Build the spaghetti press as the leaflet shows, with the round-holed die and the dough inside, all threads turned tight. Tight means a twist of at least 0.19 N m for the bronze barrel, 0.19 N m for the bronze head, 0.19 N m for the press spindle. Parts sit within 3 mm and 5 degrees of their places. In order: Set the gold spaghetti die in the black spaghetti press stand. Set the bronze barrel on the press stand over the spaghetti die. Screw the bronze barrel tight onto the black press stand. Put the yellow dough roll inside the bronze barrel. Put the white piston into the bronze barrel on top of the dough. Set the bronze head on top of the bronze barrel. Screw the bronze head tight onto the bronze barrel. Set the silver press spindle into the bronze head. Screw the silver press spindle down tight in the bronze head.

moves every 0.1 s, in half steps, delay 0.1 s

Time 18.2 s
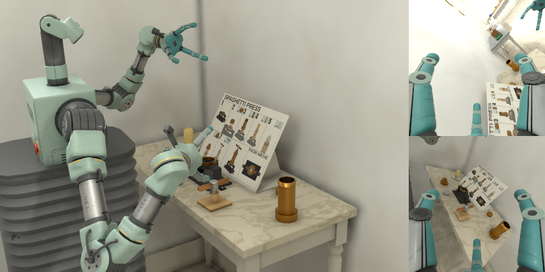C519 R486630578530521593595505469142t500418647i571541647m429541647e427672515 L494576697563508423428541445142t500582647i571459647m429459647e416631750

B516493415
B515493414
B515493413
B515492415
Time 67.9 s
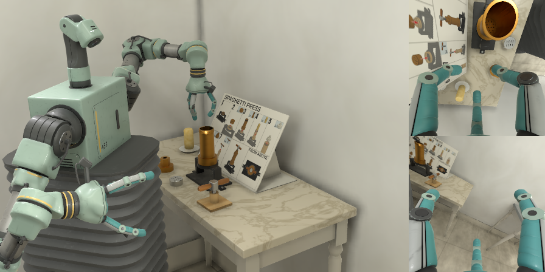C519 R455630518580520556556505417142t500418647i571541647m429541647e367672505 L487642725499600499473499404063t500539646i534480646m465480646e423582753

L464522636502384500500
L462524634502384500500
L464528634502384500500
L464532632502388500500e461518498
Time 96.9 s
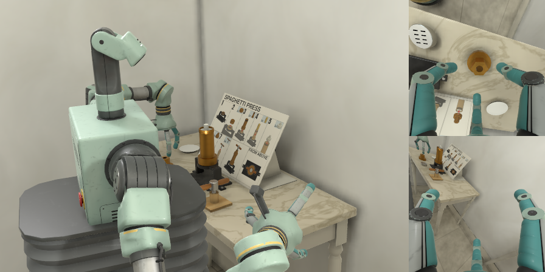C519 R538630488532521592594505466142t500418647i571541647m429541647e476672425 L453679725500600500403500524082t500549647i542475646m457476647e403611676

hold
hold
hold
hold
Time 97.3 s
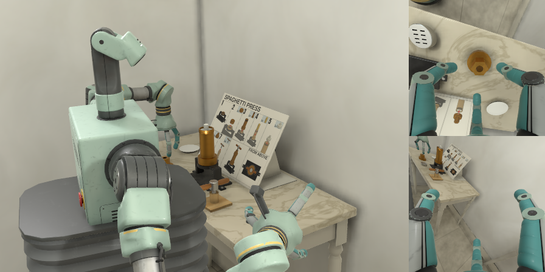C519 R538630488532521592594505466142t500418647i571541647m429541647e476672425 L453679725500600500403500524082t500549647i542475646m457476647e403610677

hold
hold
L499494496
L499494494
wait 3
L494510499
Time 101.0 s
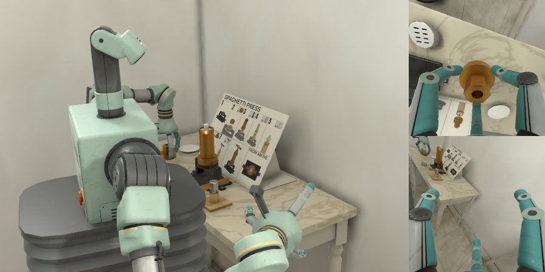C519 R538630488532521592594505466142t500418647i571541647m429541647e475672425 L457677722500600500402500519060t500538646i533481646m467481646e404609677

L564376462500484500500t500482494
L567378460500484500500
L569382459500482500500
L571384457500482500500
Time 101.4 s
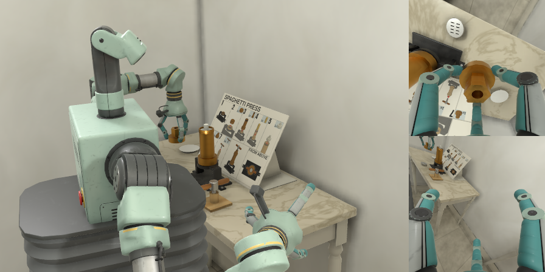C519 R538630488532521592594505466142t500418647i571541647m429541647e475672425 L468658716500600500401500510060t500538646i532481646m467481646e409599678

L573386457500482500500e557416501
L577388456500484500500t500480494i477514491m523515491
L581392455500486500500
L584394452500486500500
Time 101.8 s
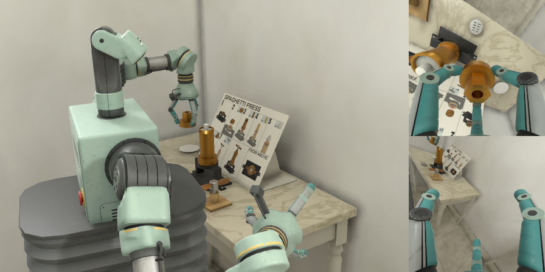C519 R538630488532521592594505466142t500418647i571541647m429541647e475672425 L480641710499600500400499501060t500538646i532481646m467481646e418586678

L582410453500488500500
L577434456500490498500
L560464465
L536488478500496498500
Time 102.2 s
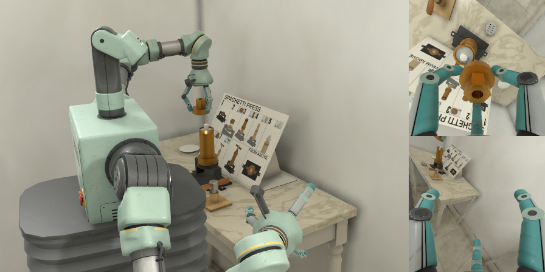C519 R538630487532521592594505466142t500418647i571541647m429541647e475672425 L493630703500600500400500494060t500538646i532481646m467481646e429575676

L516500489
L503504495
hold
L499498496
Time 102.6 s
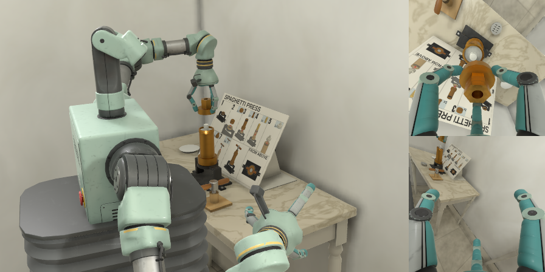C519 R538630488532521592594505466142t500418647i571541647m429541647e475672425 L496631702500600500400500494060t500538646i532481646m467481646e430575676

L499496496
hold
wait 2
L496500489
L495506476
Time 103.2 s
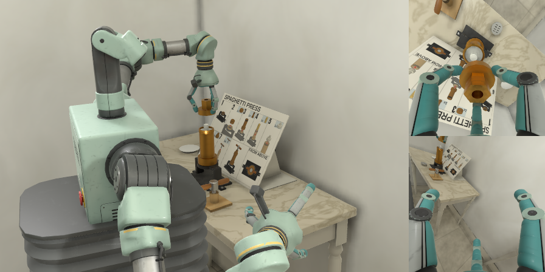C519 R538630488532521592594505466142t500418647i571541647m429541647e475672425 L496631702500600500400500494060t500538646i532481646m467481646e430576676

L493514465
L493522456t500481494i478514491m522516490
L494530462
L494534471
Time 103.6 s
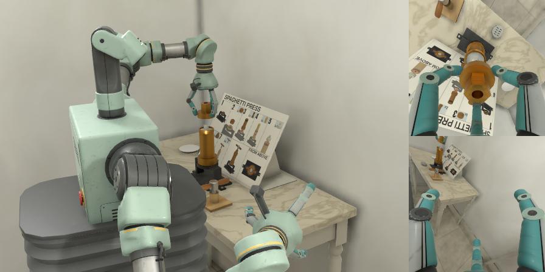C519 R538630488532521592594505466142t500418647i571541647m429541647e475672425 L495634697500600500400500494060t500539646i532481646m467481646e427578676

L494530483
L496524491
L497518496e503514504
L500516498e503516504
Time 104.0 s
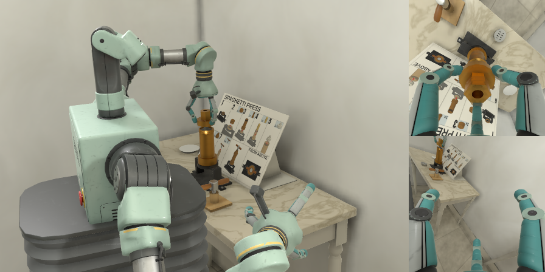C519 R538630488532521592594505466142t500418647i571541647m429541647e475672425 L495640694500600500400500494060t500539646i533481646m467481646e426581677

L500518498t500480494i477514491m523516491
L499522496
L497520496
L497516496500506500500
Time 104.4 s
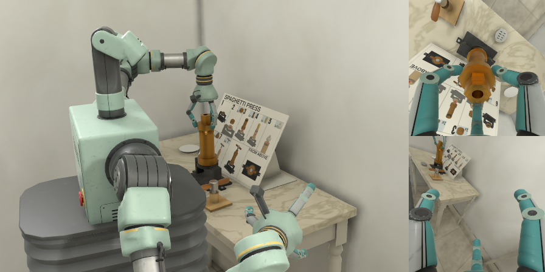C519 R538630488532521592594505466142t500418647i571541647m429541647e475672425 L495644694500600500400500494060t500539646i533481646m467481646e426583678

L498506498500532500500
L497502496500566500500
L497500496500602500500i479515491m524516490
L496502499500628500500
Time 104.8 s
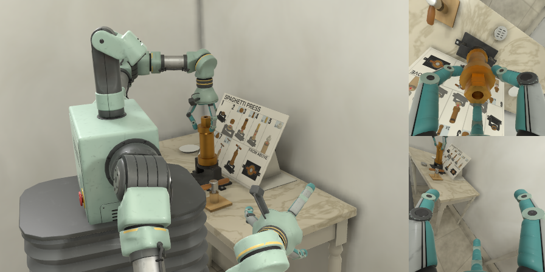C519 R538630487532521592594505466142t500418647i571541647m429541647e475672425 L495646694500600500401500514060t500539646i531481646m466482646e427583678

L496500499500644500500e498496498
L496500499500650500500
L496500499500652498500
L498500500500650498500
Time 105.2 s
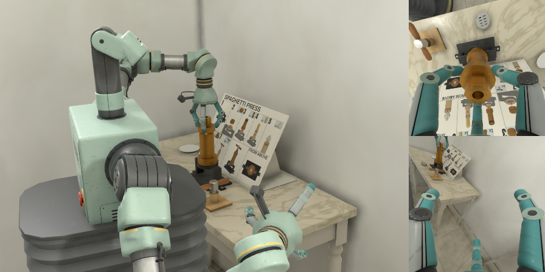C519 R538630487532521592594505466142t500418647i571541647m429541647e475672425 L495646694500600500448500585060t500539646i531481646m466482646e427582677

L498500500500650498500e504494499
L498500500500650500500
L498500500500650500500
L500500500500650500500t500479494i479516491m525516490
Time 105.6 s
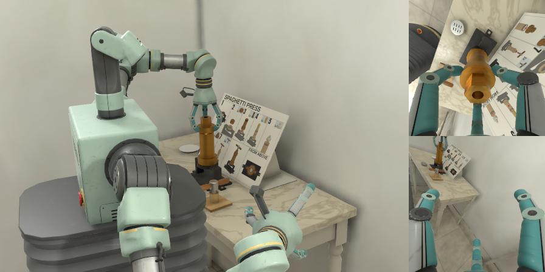C519 R538630487532521592594505466142t500418647i571541647m429541647e475672425 L495646694500600500518500598060t500539646i532481646m466482646e427580677

L500500500498652500500e506496499
L500500500498652500500
L500500500498652500500
L502500500500650500500
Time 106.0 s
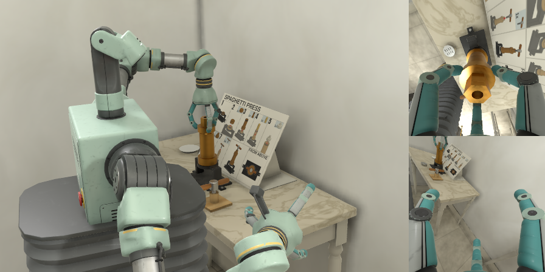C519 R538630487532521592594505466142t500418647i571541647m429541647e475672425 L495646695500600500585500553060t500539646i533482646m467481646e427579677

L502500498500650500500
L502500498500650500500e508494498
L502500498498650500500t500480494m523517490
L502500498498650500500
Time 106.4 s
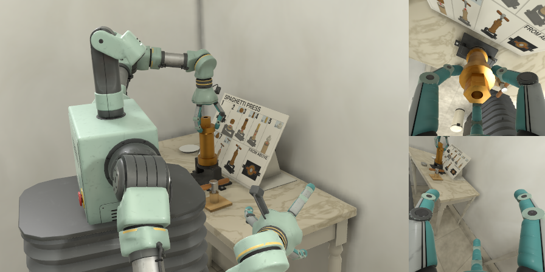C519 R538630487532521592594505466142t500418647i571541647m429541647e475672425 L495646695500600500596500473060t500538646i533482646m467481646e428577676

L501500496498652500500
L501500496500652500500e505492497
L501500496500652500500
L501500494500644500500
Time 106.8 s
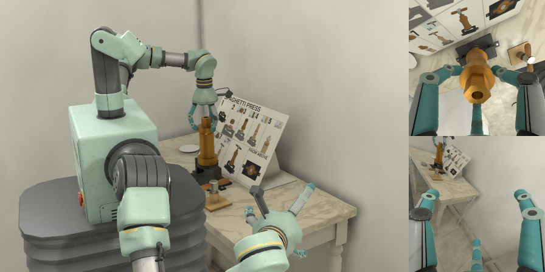C519 R538630487532521592594505466142t500418647i571541647m429541647e475672425 L495646695500600500544500410060t500538646i532481646m466481646e428576676

L499500494500604500500
L499500496500558500500
hold
hold
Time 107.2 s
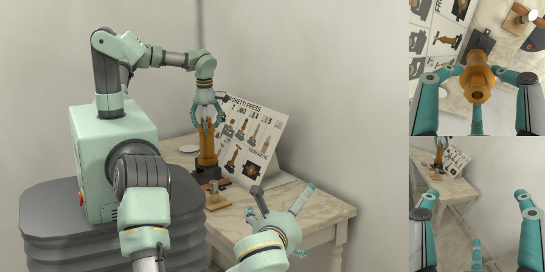C519 R538630487532521592594505466142t500418647i571541647m429541647e475672425 L495646695500600500490500401060t500538646i532481646m466481646e428575675

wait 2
L497500496t500490498i489508497m513509497
L495498497t500499500i499500500m501500500
L495496497500496500500t500502500i501499500m499499500
L495498497500490502500t500503500i502499500m498499500
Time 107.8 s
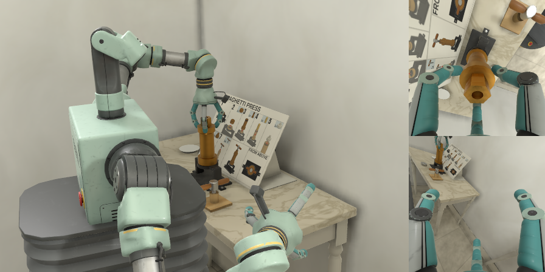C519 R538630487532521592594505466142t500418647i571541647m429541647e475672425 L495646695500600499490500401064t500540646i534480646m465480647e428575675

L496498499500464500500t500504500i503499500m497499500e500506502
L498498498500434500500t500504500i505498500m496498500
L498496498502398500500i505498500
L498496498502370500500t500502500e501510504
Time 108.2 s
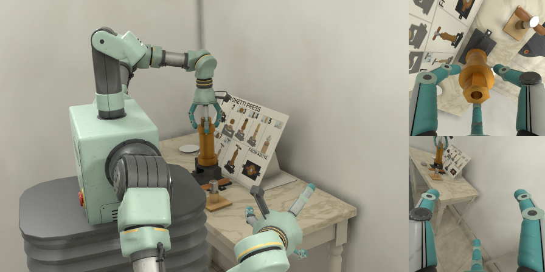C519 R538630487532521592594505466142t500418647i571541647m429541647e475672425 L495646694500600499519499402072t500544646i538478646m461478646e428576676

L498496498500354500500
L498498498500348500500i500500501
L498498498500346500500i500500501
L498498498500346500500e503508504
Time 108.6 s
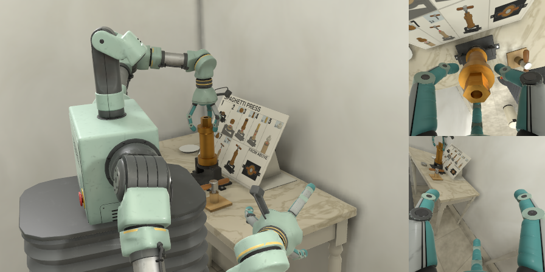C519 R538630487532521592594505466142t500418647i571541647m429541647e475672425 L495646695500600500584500446074t500545646i540478647m461478646e427577676

L500496498500346500500
L500496498500346500500e501512504
L498496498500344500500
L498498498500344500500
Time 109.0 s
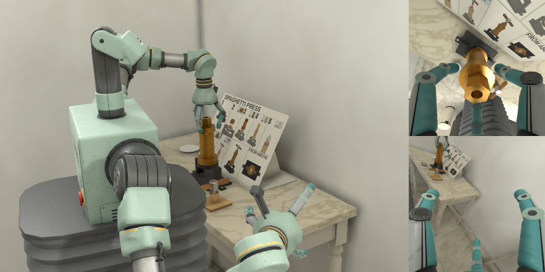C519 R538630487532521592594505466142t500418647i571541647m429541647e475672425 L495646694500600500596500529074t500545646i540478647m461478646e427579677

L498498498500344500500e498510502
L498498498500346500500
L498496498500346502500
L498496498500346502500e505510503
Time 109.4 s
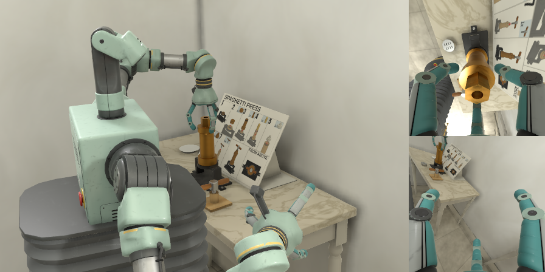C519 R538630487532521592594505466142t500418647i571541647m429541647e475672425 L495646695501600500541500591074t500545646i540478647m461478646e426580677

L500496498500344500500
L500498498500344500500
L498498498500344500500
L498498498500346500500e502508502
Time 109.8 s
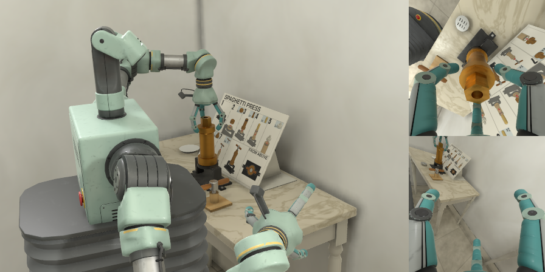C519 R538630487532521592594505466142t500418647i571541647m429541647e475672425 L495646694500600500457500590074t500545646i540478647m461478646e427582677

L498496498500346500500
L498498498500346500500
L498496498500346500500e505510503
L498498498500352500500
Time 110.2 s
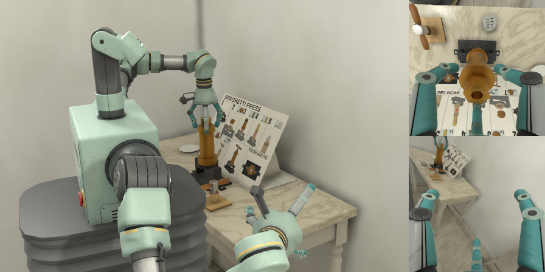C519 R538630487532521592594505466142t500418647i571541647m429541647e475672425 L495646694500600500401500516074t500545646i540478647m461478646e426583678

L500496498500392500500
hold
hold
L498496498500494500500
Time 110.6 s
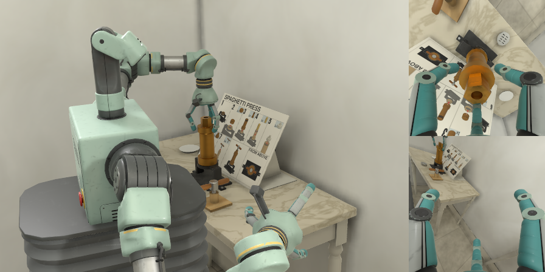C519 R538630487532521592594505466142t500418647i571541647m429541647e475672425 L495646694500600500402500480074t500545646i540478647m461478646e426584678

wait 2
L498498498
Lt500495500i495502500m504502500
L498498498500502500500
L498498498500504500500i495502500m504502500
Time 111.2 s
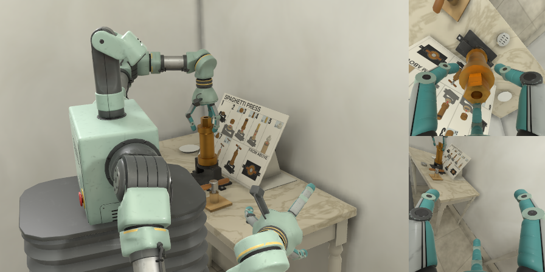C519 R538630487532521592594505466142t500418647i571541647m429541647e475672425 L495646694500600500402500479070t500543646i538478647m462478647e426584678

Lt500496500i495503500m504502500
L500496498500506500500t500496500i496503500m504502500
L500496498500510500500t500499501i500501500m501500500
L500496498500524500500t500491498i487508496m513507497
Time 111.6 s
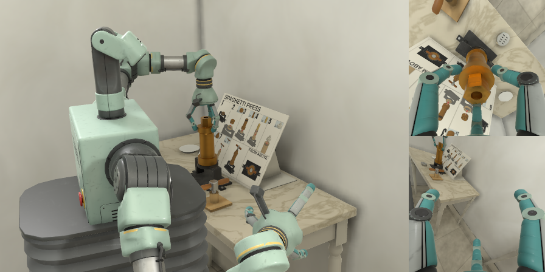C519 R538630487532521592594505466142t500418647i571541647m429541647e475672425 L495646694500600500402500482063t500539646i534480647m465480647e426584678

L498498498500546500500t500480493i474515489m526514490
L498498498502576500500t500474490i468519484m533518485e500500500
L498496498502608500500t500477492i471518487m530516487
L498496498500630500500t500479493i473517488m528515489
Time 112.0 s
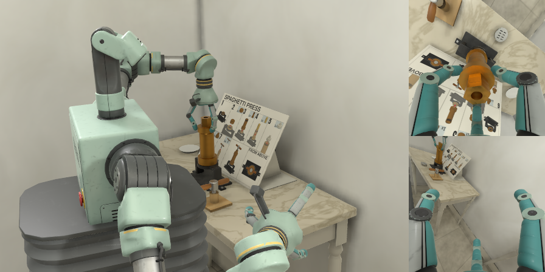C519 R538630487532521592594505466142t500418647i571541647m429541647e475672425 L495646694500600500400500509060t500537646i532480646m466481646e426583678

L500496498500644500500t500480494i474517490m526514490
L500496498500648500500t500481494i475516490e502492498
L500496498500650500500i476516490m525514490
L500496498500652500500t500481494m525513491
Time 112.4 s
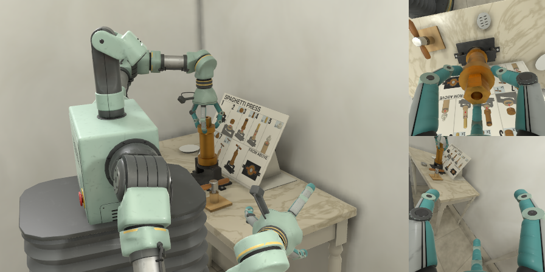C519 R538630487532521592594505466142t500418647i571541647m429541647e475672425 L495646695500600500436500577060t500538646i532480646m466481646e426582677

L500496498500652500500m524513491
L498496498500652500500e502492498
L497496496500650500500t500482495i477515491
L497496496500650500500
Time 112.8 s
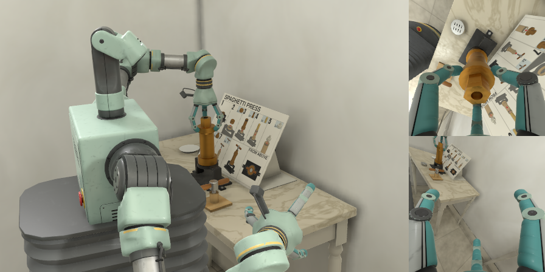C519 R538630488532521592594505466142t500418647i571541647m429541647e475672425 L495646695500600500525500597060t500538646i532481646m466481646e427580677

L497496496498650500500e504492497
L497496496498650500500
L497496496500650500500
L497496496500650500500
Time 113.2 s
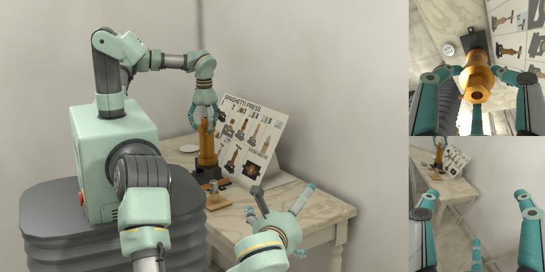C519 R538630488532521592594505466142t500418647i571541647m429541647e475672425 L495646695500600500588500547060t500538646i533481646m467482646e427579677

L497496496500652500500e508492498
L497496496500652500500
L498496498500650500500t500481494m523512492
L498496498500650500500e508492498
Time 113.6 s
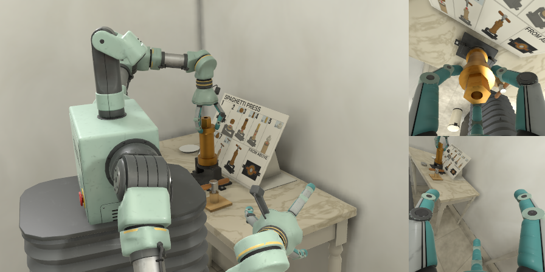C519 R538630488532521592594505466142t500418647i571541647m429541647e475672425 L495646695500600500594500466060t500538646i533481646m467481646e427578676

L497496496500650500500
L497496496500650500500
L498496498500650500500e507492496
L498496498500626502500
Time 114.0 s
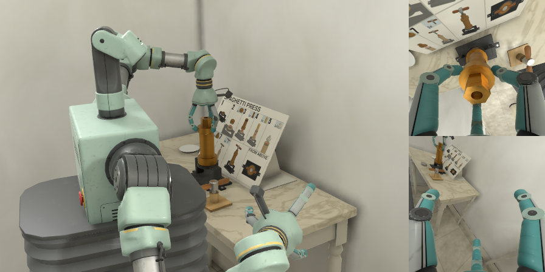C519 R538630488532521592594505466142t500418647i571541647m429541647e475672425 L495647695500600500548500412060t500538646i533481646m467481646e427576676

L498496498500582500500
hold
hold
hold
